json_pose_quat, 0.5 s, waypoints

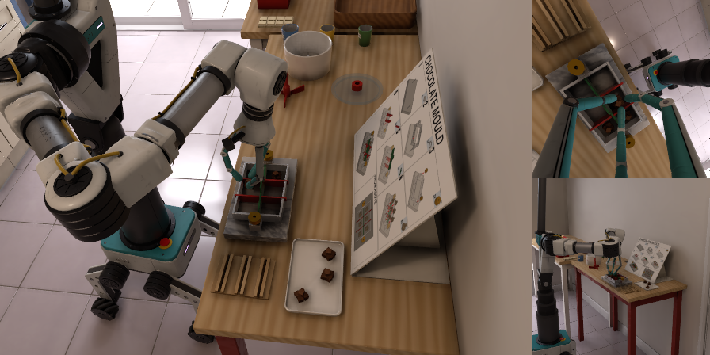R 471 -146 69, -22 -3 -98, -58 81 11, 18, tips 0 -16 199, 13 7 199, -14 8 199. Base. Camera 765 -806 847, -24 64 -74, 96 26 -8
{"arm": {"position": [0.471, -0.146, 0.069], "rotation": [0.107, 0.311, -0.944, -0.022], "gripper": 0.018, "thumb": [0.000, -0.016, 0.199], "index": [0.013, 0.007, 0.199], "middle": [-0.014, 0.008, 0.199]}, "base": [0.000, 0.000, 0.000]}

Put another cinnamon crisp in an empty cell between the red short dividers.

{"arm": {"position": [0.473, -0.147, 0.045], "rotation": [0.107, 0.315, -0.943, -0.022], "gripper": 0.015, "thumb": [0.000, -0.015, 0.200], "middle": [-0.011, 0.006, 0.199]}}
